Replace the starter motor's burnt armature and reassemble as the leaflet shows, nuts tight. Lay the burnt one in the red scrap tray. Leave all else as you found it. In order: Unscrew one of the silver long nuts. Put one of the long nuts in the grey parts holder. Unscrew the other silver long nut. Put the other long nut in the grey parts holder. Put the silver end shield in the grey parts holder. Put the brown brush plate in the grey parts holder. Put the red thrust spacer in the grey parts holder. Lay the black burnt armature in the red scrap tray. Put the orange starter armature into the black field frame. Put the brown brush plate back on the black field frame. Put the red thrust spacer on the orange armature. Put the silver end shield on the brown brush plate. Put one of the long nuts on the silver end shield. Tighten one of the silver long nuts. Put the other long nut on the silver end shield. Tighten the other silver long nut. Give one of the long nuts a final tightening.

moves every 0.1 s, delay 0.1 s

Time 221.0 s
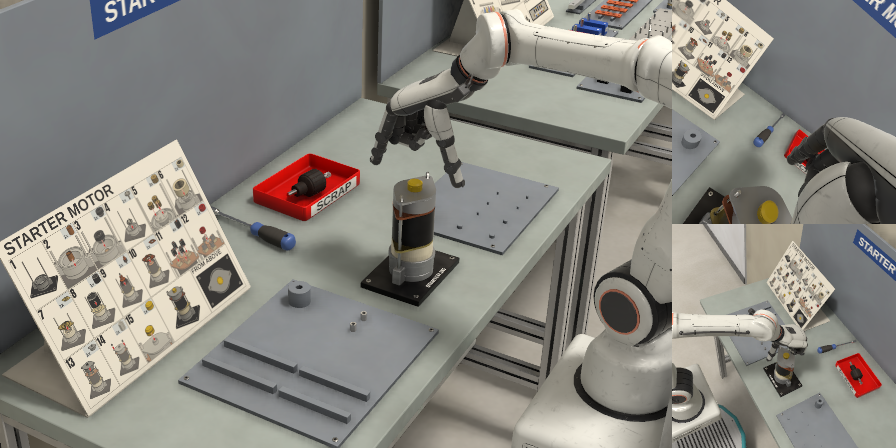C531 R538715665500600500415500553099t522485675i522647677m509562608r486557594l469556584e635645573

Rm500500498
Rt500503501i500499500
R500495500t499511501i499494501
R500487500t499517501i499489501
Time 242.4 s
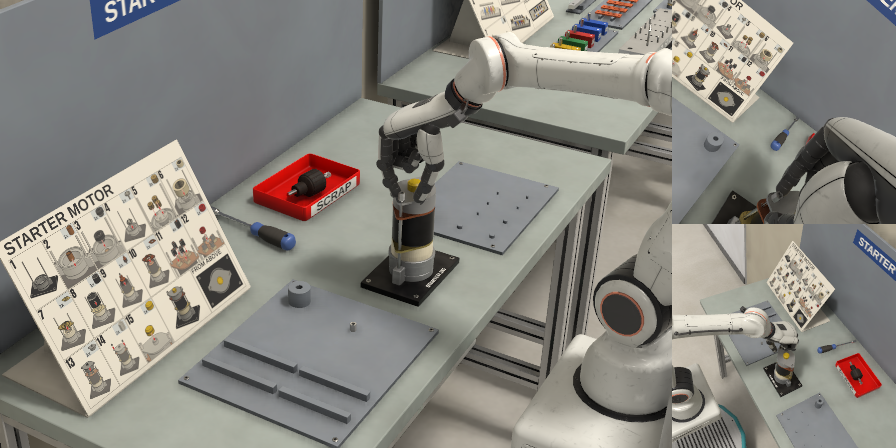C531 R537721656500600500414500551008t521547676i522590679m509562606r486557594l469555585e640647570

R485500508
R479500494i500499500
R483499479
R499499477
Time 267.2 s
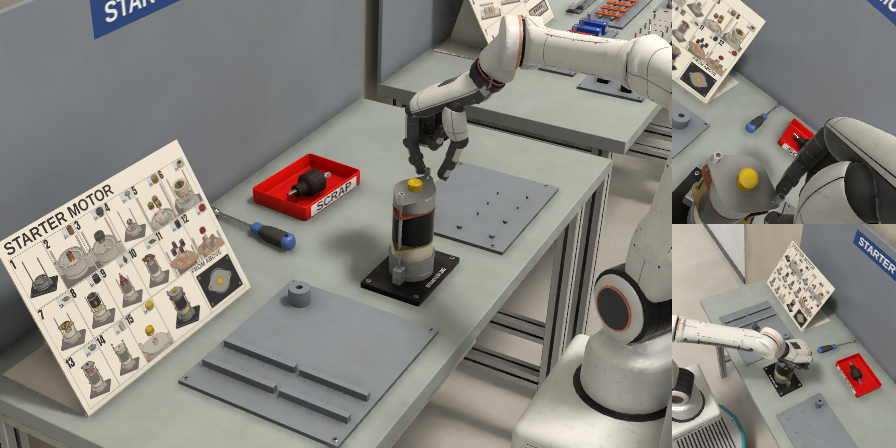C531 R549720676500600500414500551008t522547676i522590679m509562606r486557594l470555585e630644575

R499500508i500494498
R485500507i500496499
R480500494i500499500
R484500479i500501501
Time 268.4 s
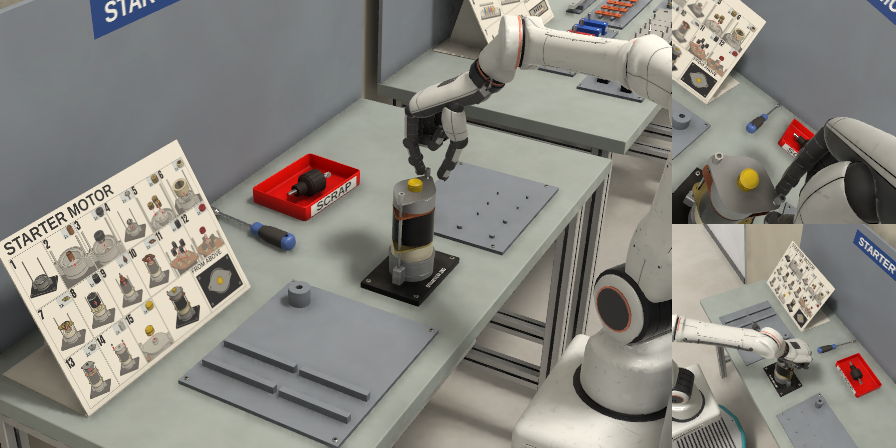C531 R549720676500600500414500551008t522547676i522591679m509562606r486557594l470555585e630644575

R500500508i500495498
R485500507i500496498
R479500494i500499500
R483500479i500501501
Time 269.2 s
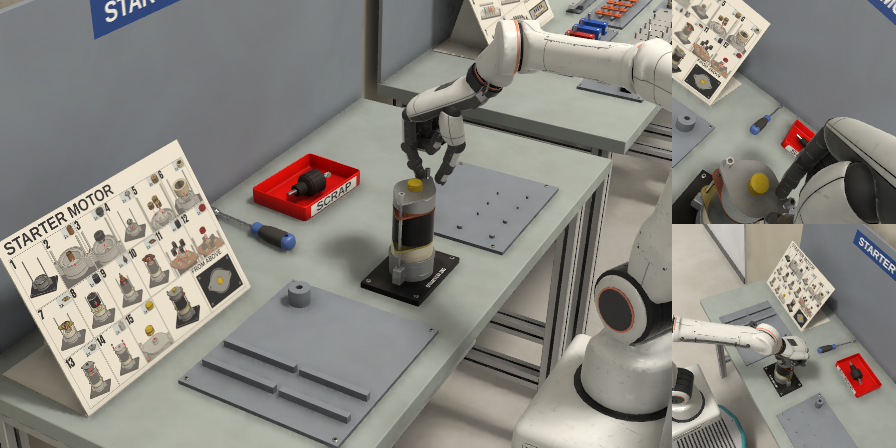C531 R547720671500600501414499552006t522547676i522587678m509562606r486557594l470555585e632645572

R503500514
R507500515
R512500514
R512500509i499495498
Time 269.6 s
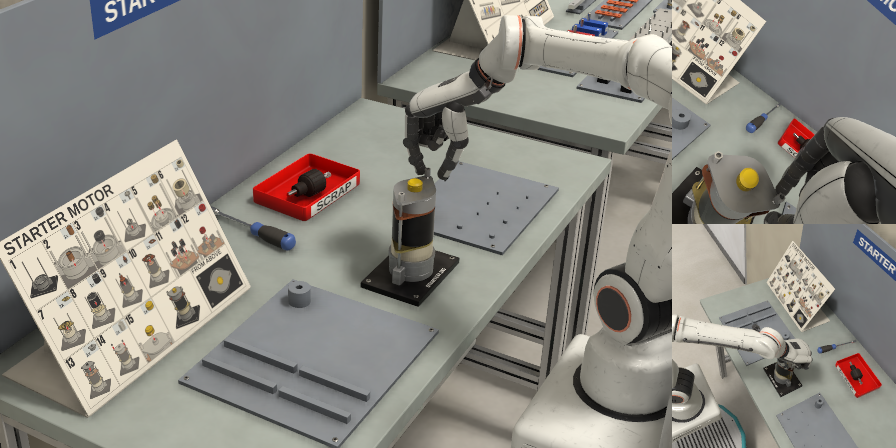C531 R549720676500600500414500551009t522547676i522591679m509562606r486557594l470555585e630644575

R499500508i500494498
R485500507i500495499
R479500494i500499500
R484499479i500501500
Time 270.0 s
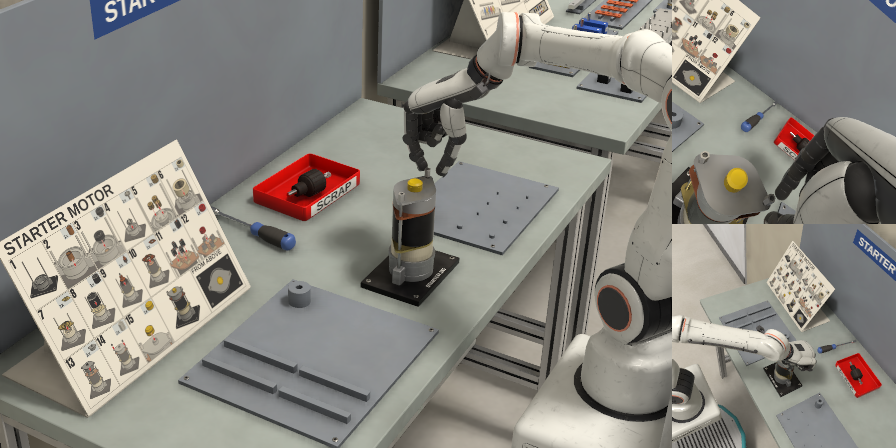C531 R544721678500600499414501552005t522547676i522585678m509562606r486557594l470555585e628644578

R500499477
R514499485
R514499499
R506500510
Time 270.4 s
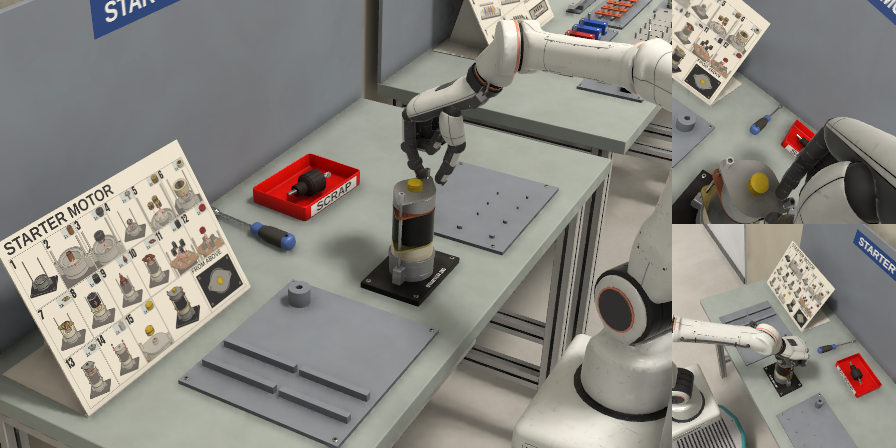C531 R547720671500600501414499552006t522547676i522585677m509562606r486557594l470555585e632645572

R503501514
R507500515i499502501
R512499514i498502501
R512500510i499496499
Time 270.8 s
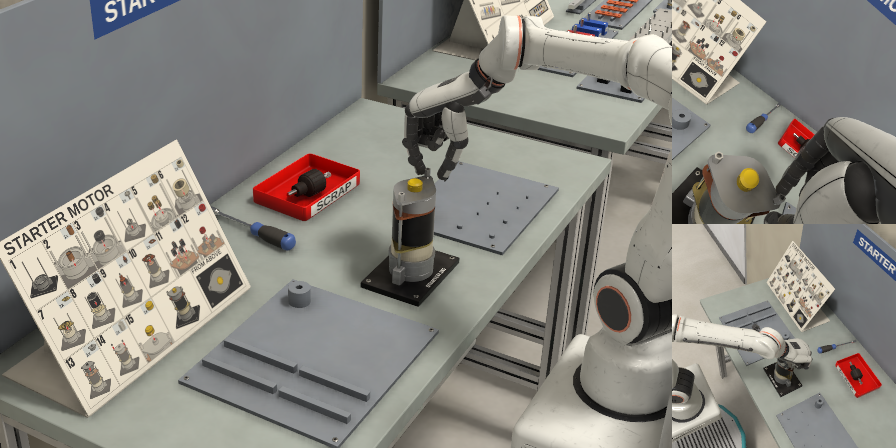C531 R549720676500600500414500551009t522547676i522591679m509562606r486557594l470555585e630644575

R500500508i500494499
R485500507
R479500494i500499500
R484500479
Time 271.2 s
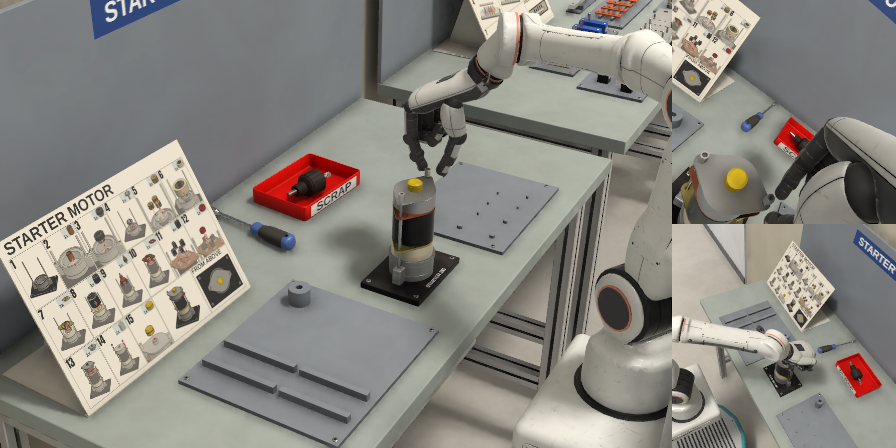C531 R546720679500600499414500552006t522547676i522585678m509562606r486557594l470555585e628644578

R500499477
R514499485
R513499499
R506499510
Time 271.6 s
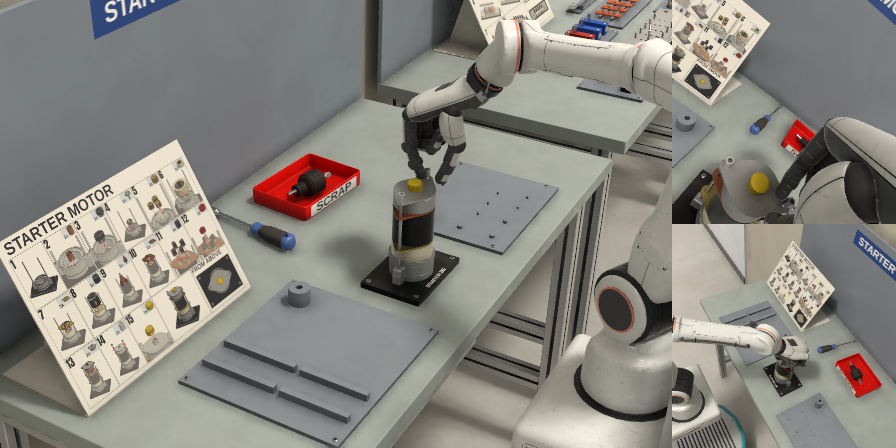C531 R547720671500600500414499552006t522546676i522586678m509562606r486557594l470555585e632645572

R503500514
R507500515i499502500
R512500514
R512500509
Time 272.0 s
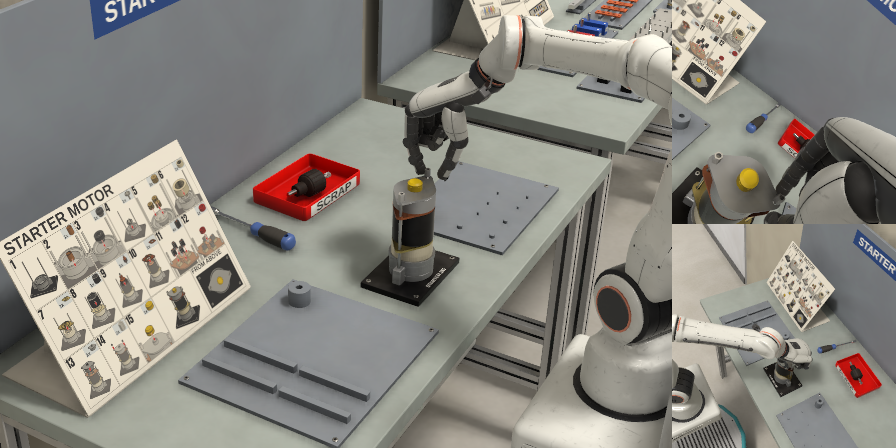C531 R549720676500600500414500551008t522547676i522590679m509562606r486557594l470555585e630644575

R499500508i500495499
R487500510i500496499
R487500507i500499500
R496500502
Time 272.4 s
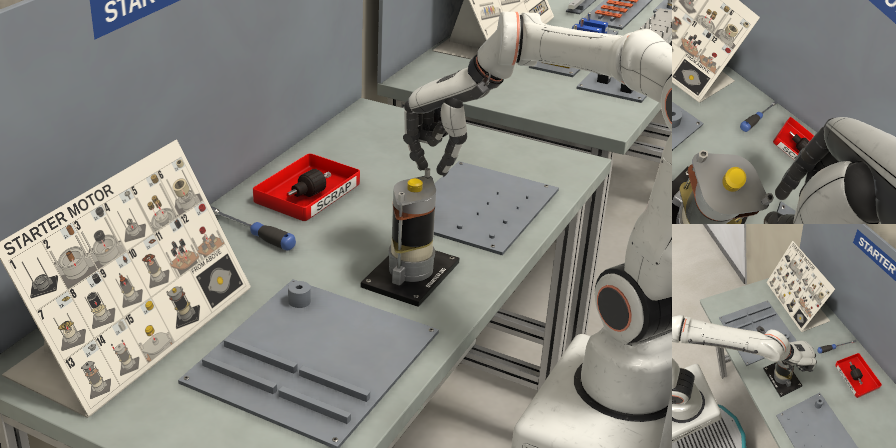C531 R546720680500600499414500552006t522547676i522586678m509562606r486557594l470555585e628644578

hold
hold
R492499487
R487499475
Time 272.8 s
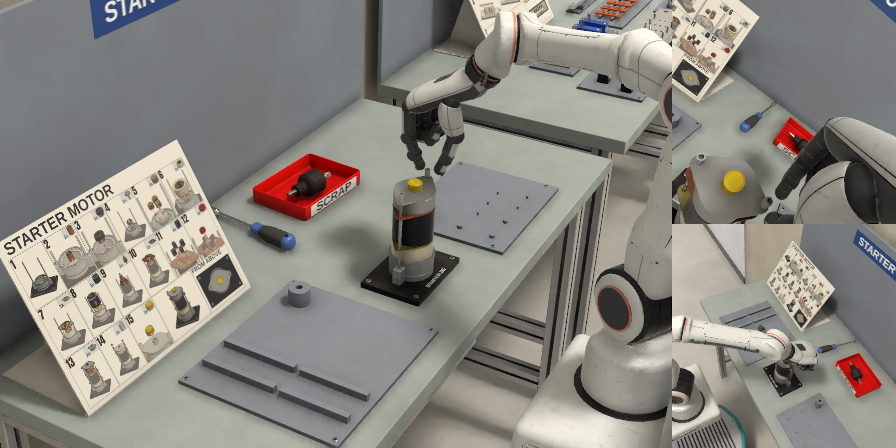C531 R545720678500600499414500552006t522547676i522586678m509562606r486557594l470555585e628644578

R500499476
R514499485
R514500499
R506500510
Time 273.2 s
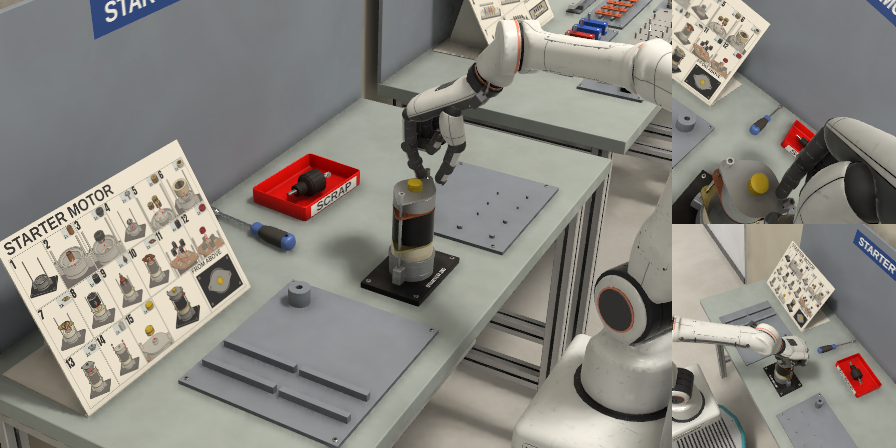C531 R547720671500600501414499552006t522546676i522586678m509562606r486557594l470555585e632645572

R504500514
R507500515
R512500514i498501500
R513500510
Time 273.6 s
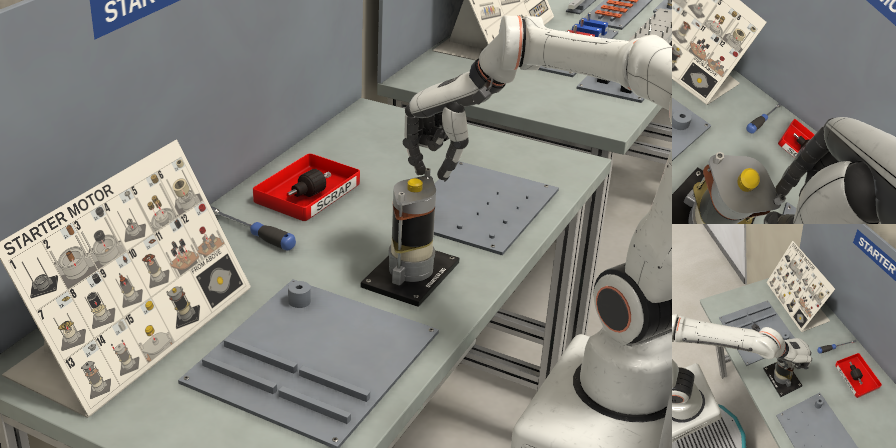C531 R549720676500600500414500551009t521546676i521591679m509562606r486557594l470555585e630644574

R500500509i500494498
R485500508i500495499
R479501494i500499500
R483500479
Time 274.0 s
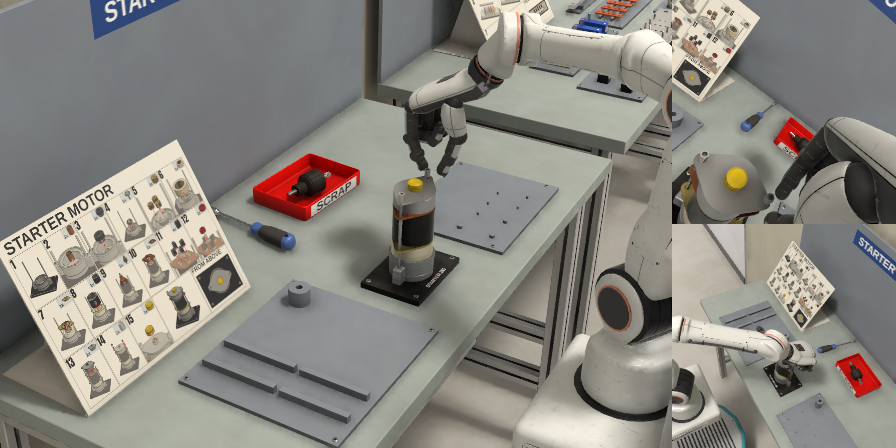C531 R545721678500600499414501552006t522547676i522585678m509562606r486557594l470555585e628644578

R500498477
R514498484
R514499498
R506500510
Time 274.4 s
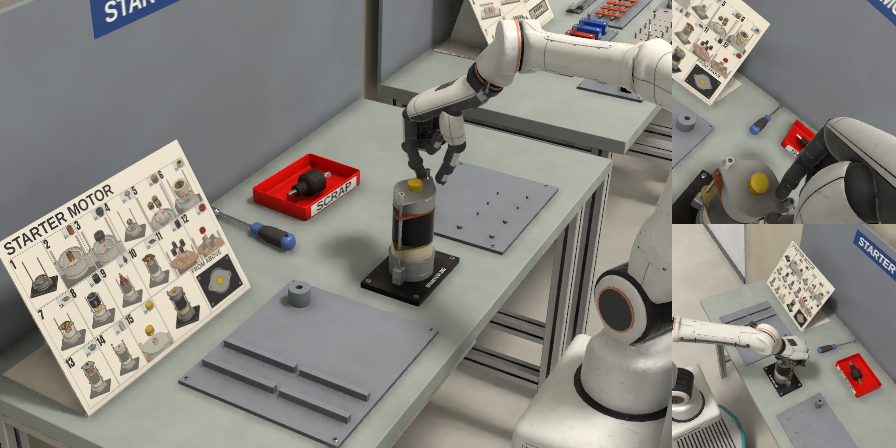C531 R547720671500600500414500552006t522546676i522585678m509562606r486557594l470555585e633645572

R503501514
R507500515i499502500
R513500515i498504501
R515500516i498503501
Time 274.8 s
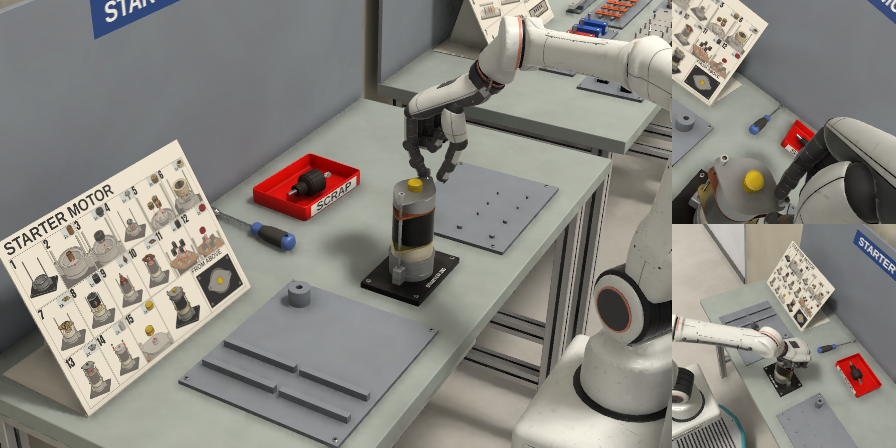C531 R548720675500600500414500551010t522547676i522593679m509562606r486557594l470555585e630644574

R502501513i499494499
R485500508i500496499
R479500493
R484499479
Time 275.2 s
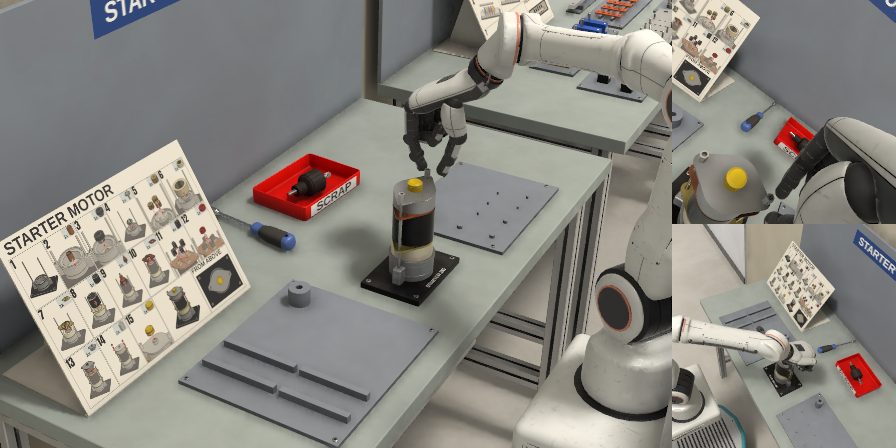C531 R545721678500600499414501551006t522547676i522586678m509562606r486557594l470555585e628644578

R500498476
R514499484
R514500499
R506500510
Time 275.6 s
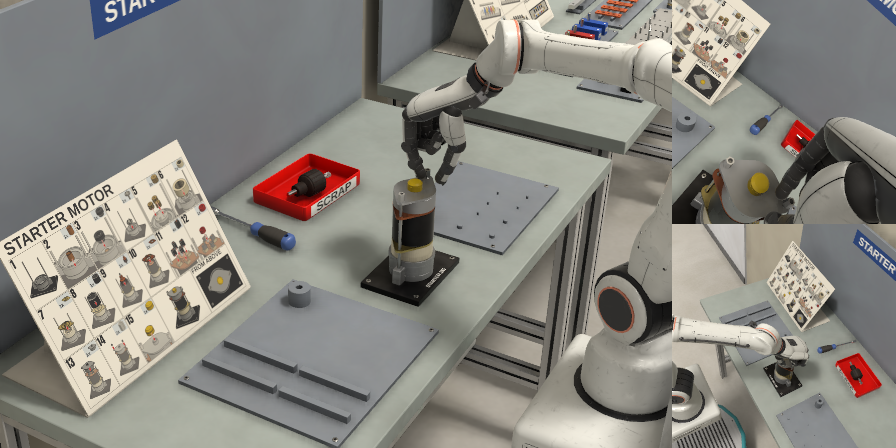C531 R547720671500600500414499552006t522547676i522586678m509562606r486557594l470555585e632645572

R503500514
R507500515
R513499515
R514500513i499498499
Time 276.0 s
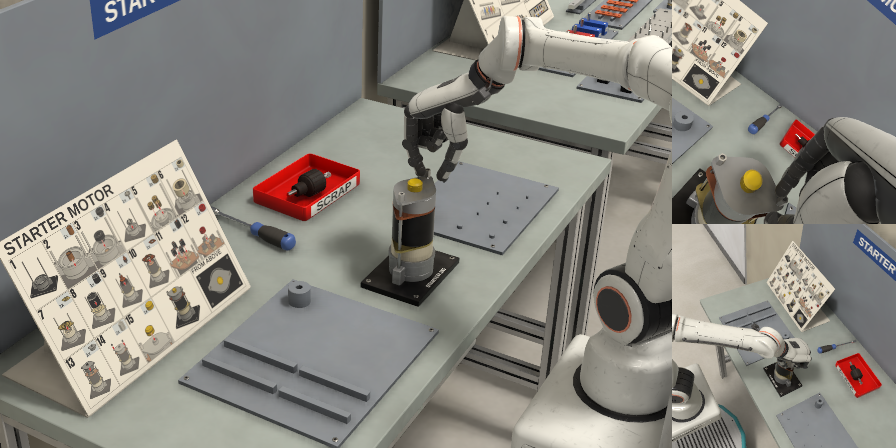C531 R547720675500600500414500551009t522547676i522592679m509562606r486557594l470555585e630644574

R500501510i500494499
R485500508i500496499
R479500494
R484499479i500499500
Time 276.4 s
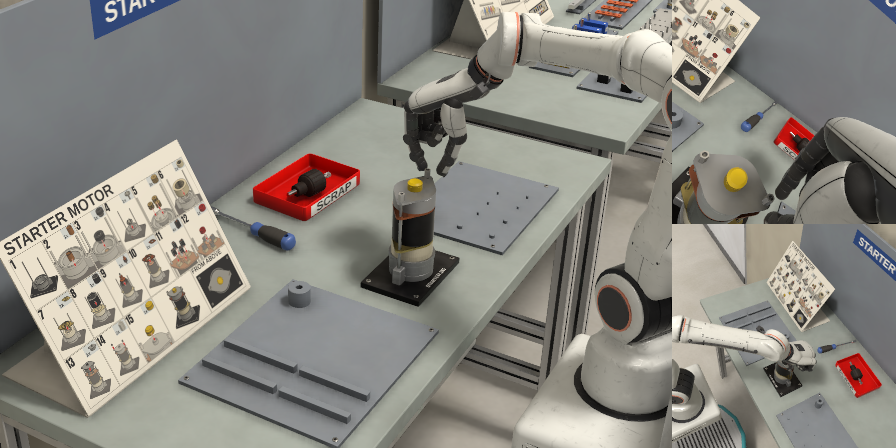C531 R546720679500600499414500552006t522547676i522586678m509562606r486557594l470555585e628644578

R500499477i500501500
R514499484
R514499498
R506499510
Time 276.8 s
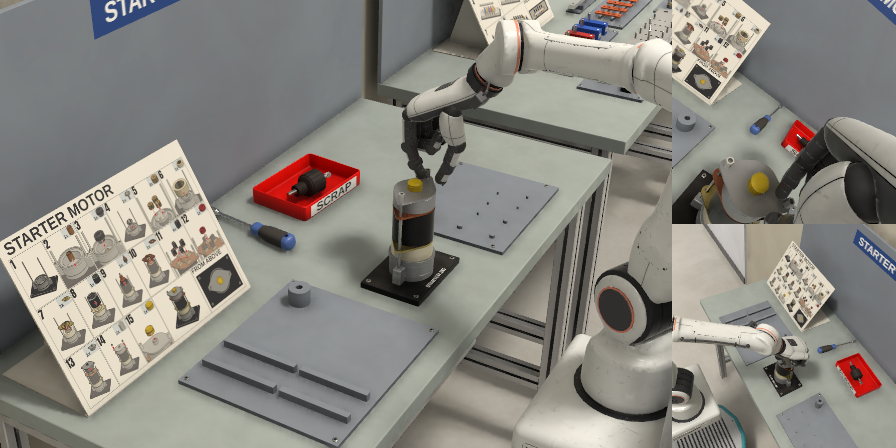C531 R547720671500600501414499552006t522547676i522586678m509562606r486557594l470555585e633645572

R504501514
R507501515
R512500514
R513500510i499495499
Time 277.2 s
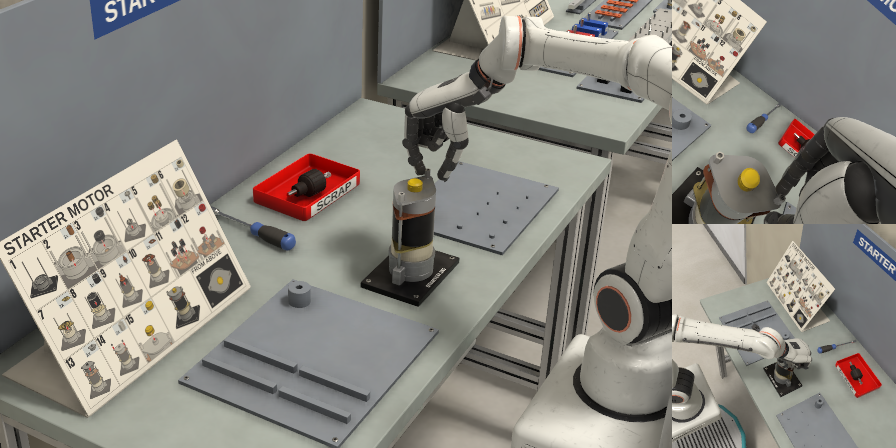C531 R549720676500600500414500551009t522547676i522591679m509562606r486557594l470555585e630644574

R500500509i500494499
R485500508i500495499
R479500494i500499500
R483499479
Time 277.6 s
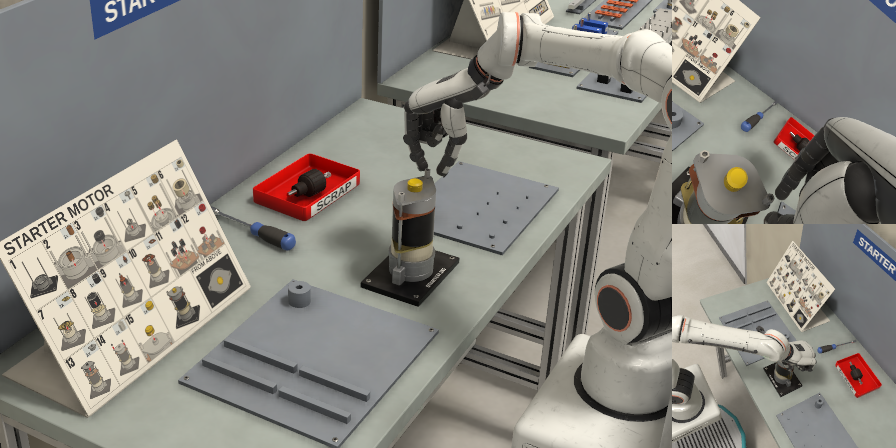C531 R545721678500600499414501552006t522547676i522585678m509562606r486557594l470555585e628644578

R499498476i500501500
R514499484
R514499498
R507500510
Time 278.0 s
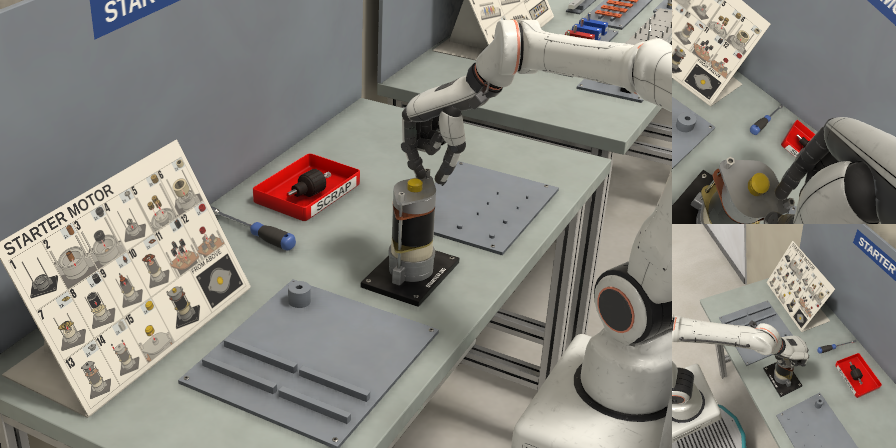C531 R547720671500600501414499552006t522547676i522586678m509562606r486557594l470555585e633645572

R504500515
R507500515
R512500515i498504501
R514500515
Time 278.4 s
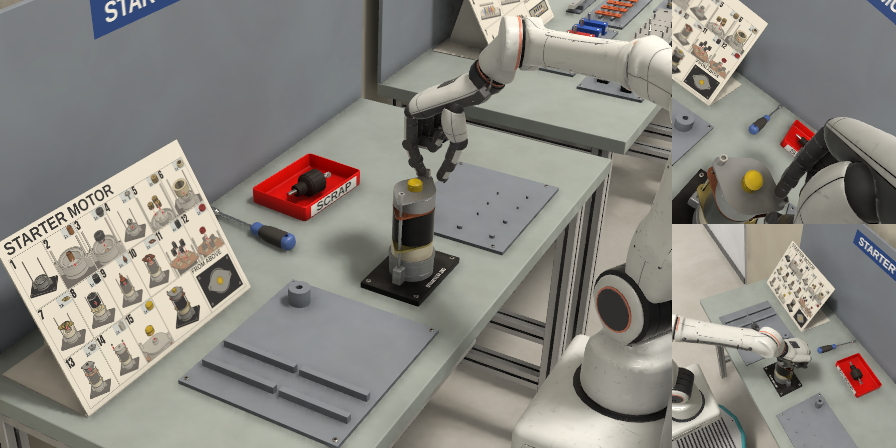C531 R548720675500600500414500551009t522547676i522592679m509562606r486557594l470555585e630644574

R501501511i499494499
R487500510i499495499
R487500507i500498500
hold
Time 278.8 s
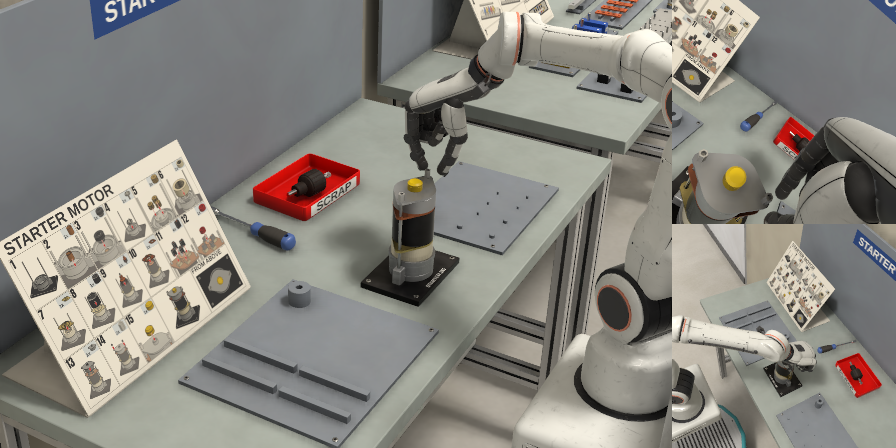C531 R546720680500600499414501551006t522547676i522586678m509562606r486557594l470555585e627643579

R500499500
hold
R499499498
R493499487
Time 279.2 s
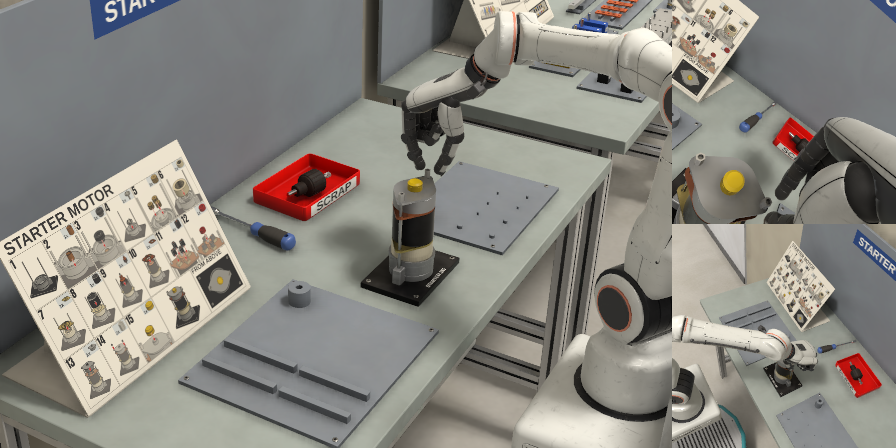C531 R546720680500600500414500552006t522546676i522586678m509562606r486557594l470555585e628643579

R488499476
R500500476
R514500485
R514499499
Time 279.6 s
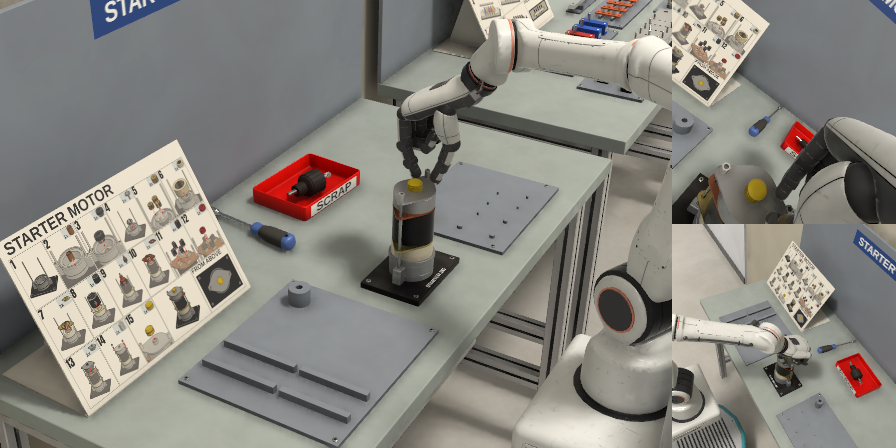C531 R545720671500600500414500552006t522547676i522586678m509562606r486557594l470555585e631644574

R506500510
R504500514i500501500
R507500515
R512500515
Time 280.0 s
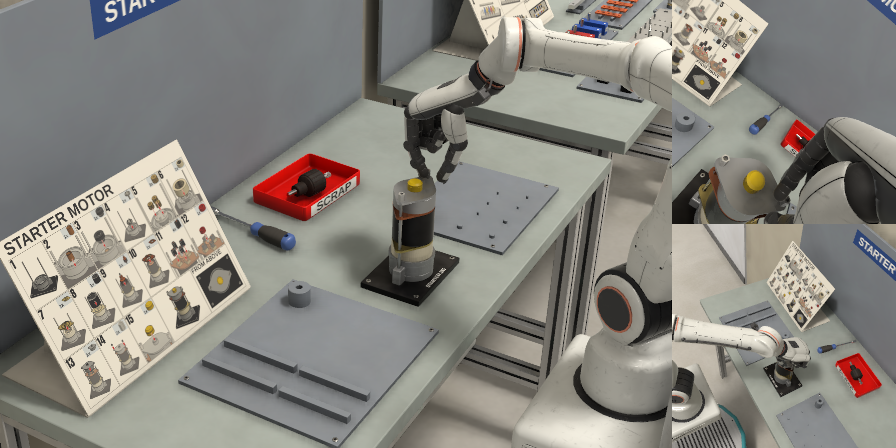C531 R546720673499600499414500551005t522547676i524584678m509562606r486557594l470555585e630644574

R514500516i498504500
R502501513i499495498
R486500508i499496499
R480500494i500498500
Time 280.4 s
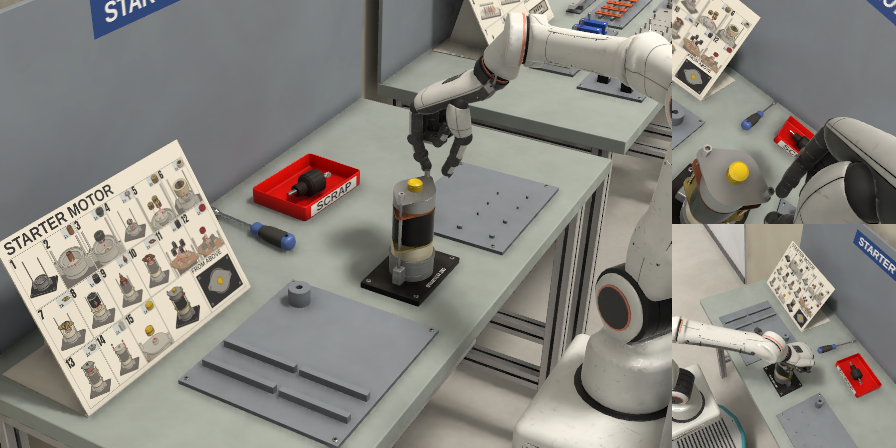C531 R547720679500600499414500551007t522547676i522588678m509562606r486557594l470555585e628644578

R484499479
R499499476
R514499484
R514499498
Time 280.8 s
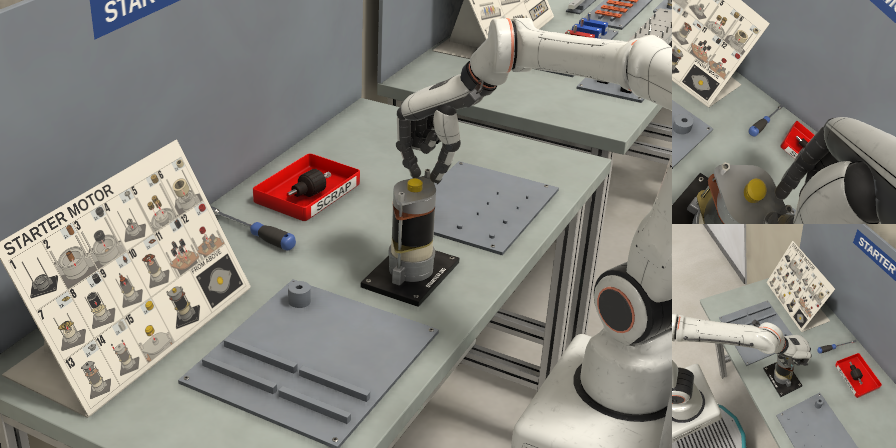C531 R544720671500600500414500552006t522546676i522586678m509562606r486557594l470555585e631644575

R507499510
R504501514
R507501515
R512500515i498503501
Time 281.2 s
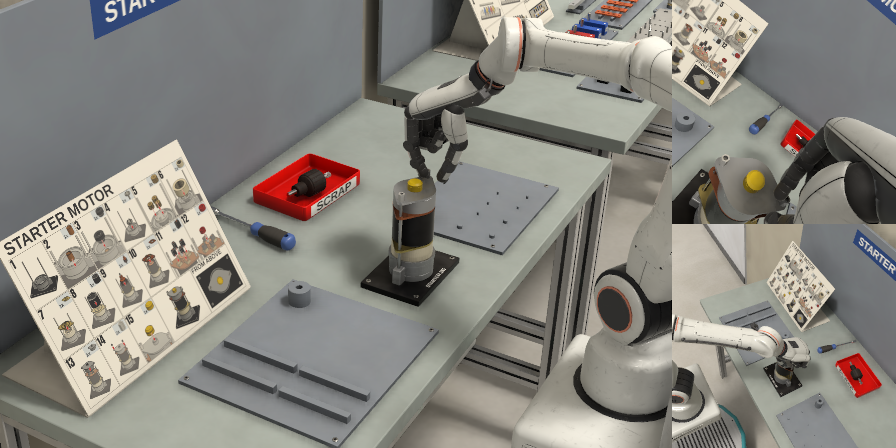C531 R547720673499600499414500551006t522546676i524586678m509562606r486557594l470555585e630644574

R514500515i498501500
R502500512i499494498
R486500508i500495499
R479500494i500498500
